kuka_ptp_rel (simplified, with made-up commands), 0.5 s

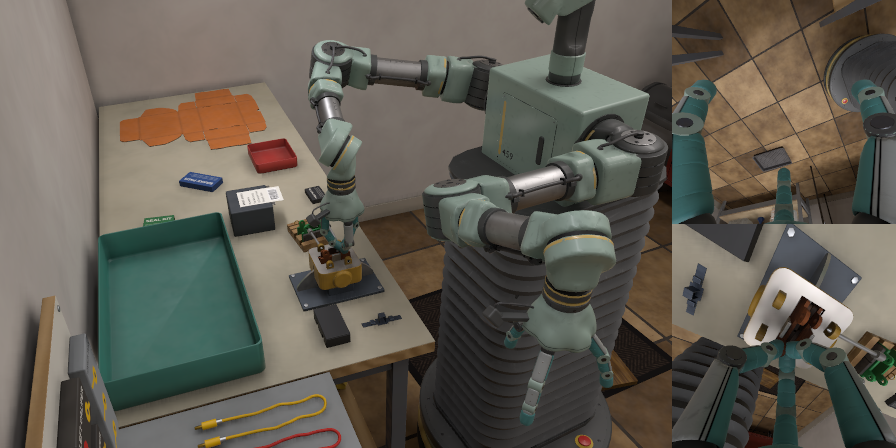R joints 103 29 -112 107 -109 85 -32, 483 -110 107, 0 0 -100, -12 -99 0, 0, tips 0 -7 145, 4 5 144, -1 4 143. L joints 88 -9 69 105 31 142 119, 426 459 217, 0 0 -100, 0 -100 0, 142, tips 0 82 147, 71 -41 147, -71 -41 147. Torso joints 341. Base. Camera 942 893 903, -34 -76 -55, -90 43 -4

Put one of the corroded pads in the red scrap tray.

R: PTP_REL {A1 4.42, A2 0.98, A3 1.54, A4 -0.14, A5 3.87, A6 3.70, A7 -3.62}
R: GRIP(45.3)
L: PTP_REL {A1 -0.04, A2 0.10, A3 0.03, A4 -0.14, A5 0.05, A6 0.03, A7 0.03}
